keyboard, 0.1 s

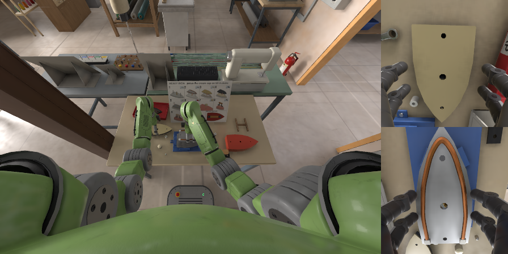R 4 720 357, 1 100 0, 1 0 -100, 74, tips 19 -46 147, 18 44 147, -18 47 147, -18 -49 147. L -244 784 445, 0 100 0, -2 0 100, 104, tips 19 60 147, 18 -60 147, -18 -60 147, -18 60 147. Base. Head 0 60. Camera 826, 0 87 50, 100 0 0

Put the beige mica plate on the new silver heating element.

R> a1 f1 x15
